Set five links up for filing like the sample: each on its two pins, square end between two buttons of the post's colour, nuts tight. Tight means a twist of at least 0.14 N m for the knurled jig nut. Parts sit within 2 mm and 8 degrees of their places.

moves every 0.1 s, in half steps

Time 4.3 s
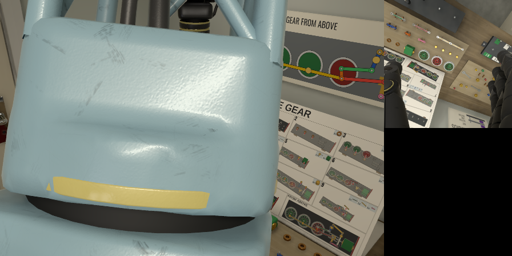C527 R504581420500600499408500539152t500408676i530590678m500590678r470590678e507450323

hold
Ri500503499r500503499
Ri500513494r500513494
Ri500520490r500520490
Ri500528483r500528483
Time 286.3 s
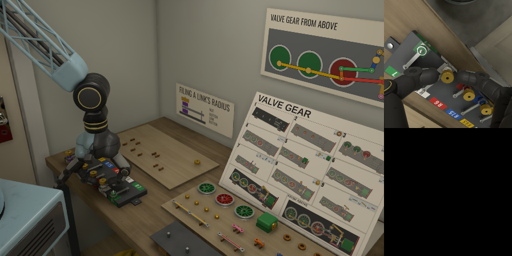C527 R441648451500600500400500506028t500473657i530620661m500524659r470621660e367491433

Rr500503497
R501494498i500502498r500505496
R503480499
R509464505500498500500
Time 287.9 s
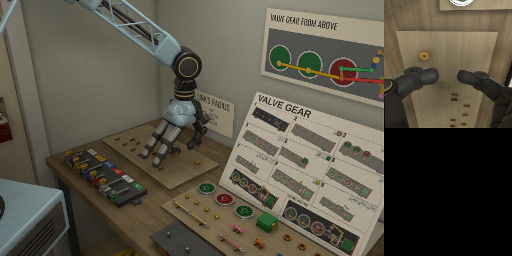C527 R500638484500600499425499434028t500474657i530624657m500525660r470625657e413501451

R557546533503480499500
R531546518503488499500
R512534507
R501520503
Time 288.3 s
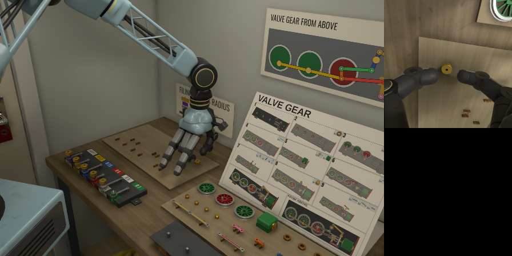C527 R509647489499600500432499426028t500474657i530624657m500525660r470625657e422510455

R497508501
hold
hold
hold
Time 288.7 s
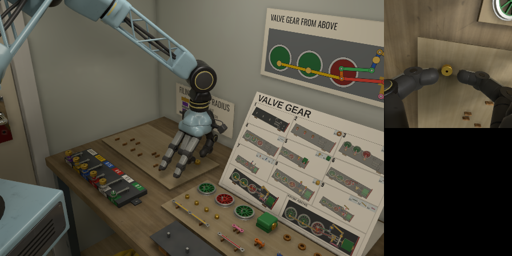C527 R509648489500600500432500427028t500474657i530624657m500525660r470625657e422510455

R498508503
R500514504498498499500
R500520504
R499520502
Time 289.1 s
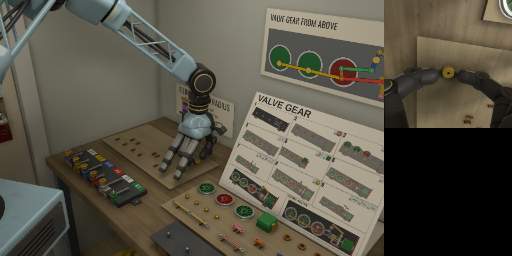C527 R508651490500600499433500426028t500474657i530624657m500525660r470625657e422512456

R498516499
R500508500
R500504500
hold
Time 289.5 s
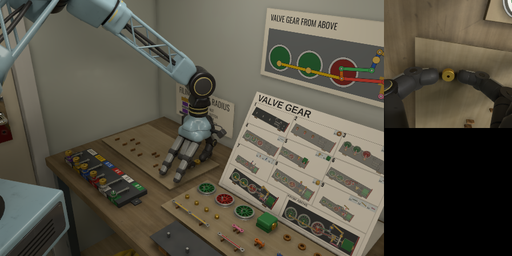C527 R508653490500600499433500426028t500474657i530624657m500525660r470625657e423514457

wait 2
Rt500503501m500496500
Rt500505501m500495500
Rt500505500m500495499
Rt500504500m500495500
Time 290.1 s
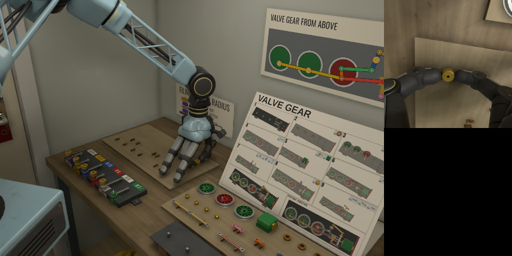C527 R508653490500600499433500426019t500478658i530624657m500520660r470625657e423514457

Rt500503500m500495500
Rt500503500m500495500
Rt500500499i500499501m500498499r500499501
Rt500500498i500495504m500497497r500495504
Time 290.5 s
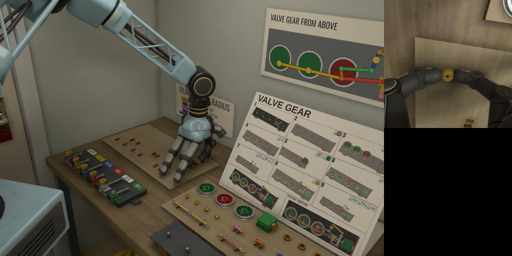C527 R508653490500600499433500426016t500478658i530624657m500518661r470624657e423514457

R492490493500496500500i500493506r500493506
R481472484500492500500t500503498i500492506m500495498r500493506
R460452465500484500500t500504499i500492506m500496499r500492506
R432442442500474500500i500492505r500493505
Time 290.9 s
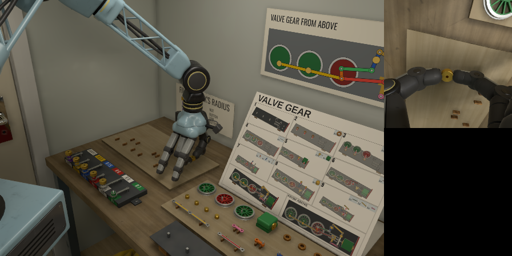C527 R502646485500600500439500420015t500479657i530614665m500517660r470615665e419507454

R411444425500466500500i500494504r500495504
R399456416500462500500i500495504r500494504
R393476413499460502500t500502499i500496503r500496502
R392490412497458501500i500495503r500499500
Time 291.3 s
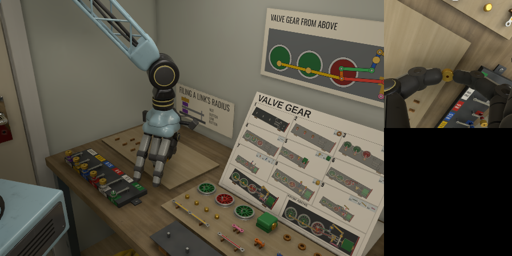C527 R484639469501600501461501408014t500479658i530609669m500517660r470609669e408486441

R393498410497458501500r500498501e461434443
R393500410497458501500r500497502e469438442
R399502416499460502500e481444445
R411504425499466502500e489452452
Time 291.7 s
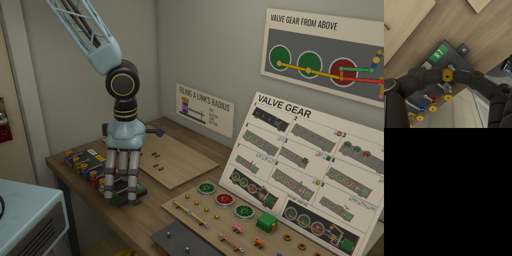C527 R459639448501600501494501400015t500479658i530605670m500517660r470606671e403472429

R430510441497474501500e497470468
R455516462497482501500e504488489
R476518481499490502500e510500503
R492516493
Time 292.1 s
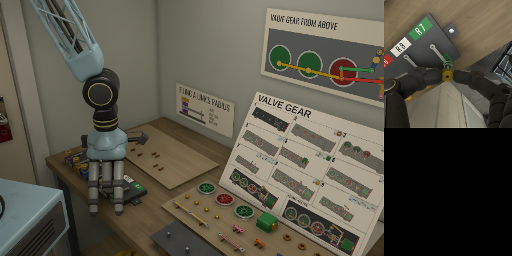C527 R450642441500600500506500400015t500479658i530605670m500517660r470606671e403468424

hold
R502504501
hold
R500500500
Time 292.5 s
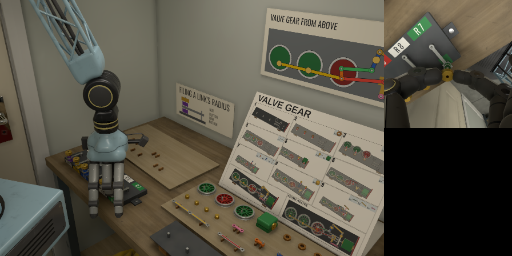C527 R450643441500600500506500400015t500479658i530605670m500517660r470606671e404469426

hold
R501502498
R499506497
R498510499
R500510500
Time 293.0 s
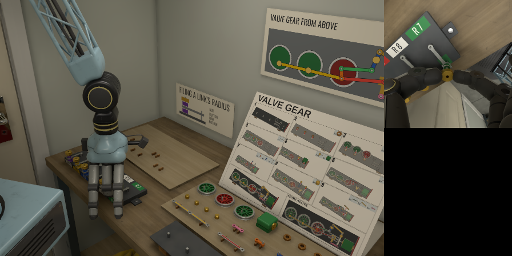C527 R450644441500600500506500400015t500479658i530605670m500517660r470606671e405469426

R500510500
R500510500
R500508500500516500500
R500504500500544500500
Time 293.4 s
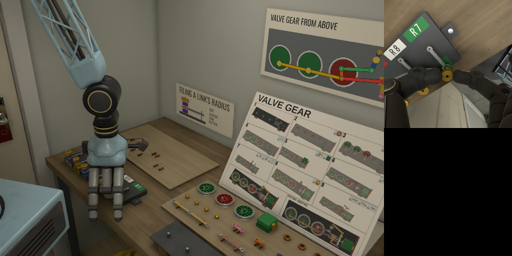C527 R450646441500600500501500400014t500479658i530605670m500517660r470606671e406471428

R500500500500566500500
R500500500500578500500
R499500502500582500500
R499500502500578500500
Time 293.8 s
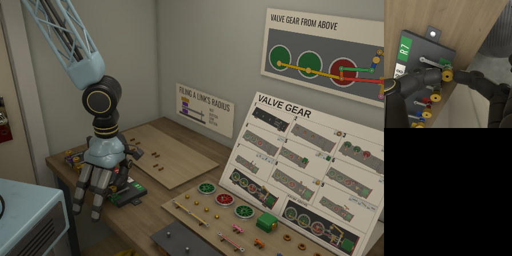C527 R450646441500600500449500414014t500479658i530605670m500517660r470606671e399474430

R500500500500562500500
R500500500500532500500
hold
hold
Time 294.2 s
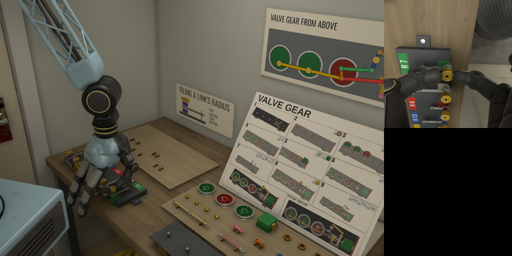C527 R450646441500600500427500432014t500479658i530605670m500517660r470606671e396475431

Rt500502499
R500500500500500500500t500501500m500498500
Rt500499500m500501500
hold
Rt500499500m500501500
Rt500499500m500501500
Rt500497500m500503500
Rt500496500
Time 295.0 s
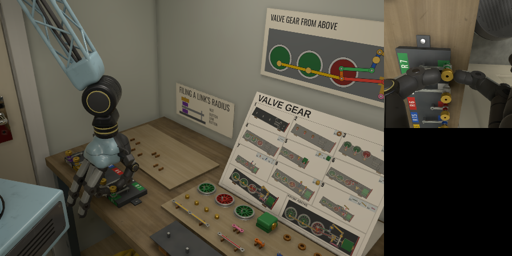C527 R450646441500600500427500432020t500476658i530605670m500519660r470606671e396475431

Rt500497500i500501499r500501499
Rt500499500i500510494m500502500r500510494
Rt500501500i500514491r500514490
R500502500i500514490r500513490
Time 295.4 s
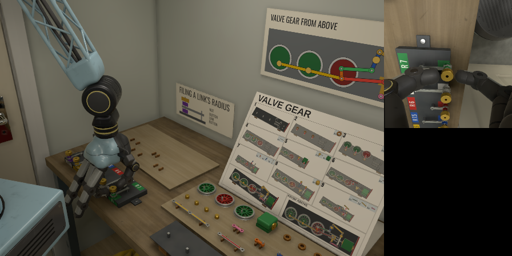C527 R450646441500600500427500432023t500475658i530616664m500522660r470616664e396475431

Ri500510493r500505496
R502504501i500506495r500510492
R503504502
R515502511i500502498r500505496
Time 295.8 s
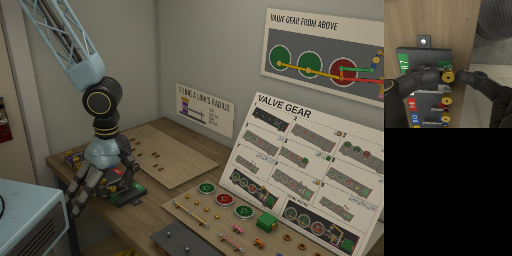C527 R450647442500600500427500432023t500475658i530623658m500522660r470623658e397476431

R523500520r500502498
R494500515
R454500503
R471502474m500493498
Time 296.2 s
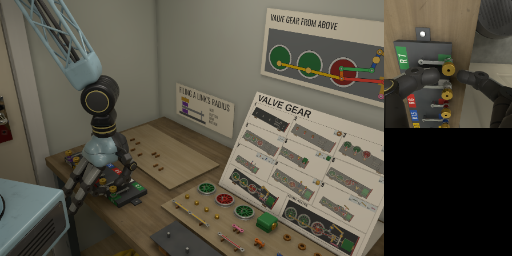C527 R446647443500600500427500432024t500475658i530624657m500523660r470624657e394476431

R524500447m500498499e533492498
R551500479
R533500531t500504499
R481500545
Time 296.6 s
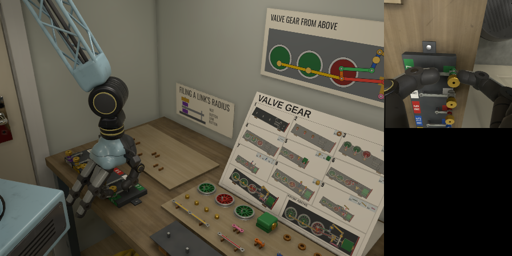C527 R453647442500600500427500432029t500475658i530624657m500527661r470624657e399476432

R443500518
R472500477m500494499
R527500446m500498500
R549500480
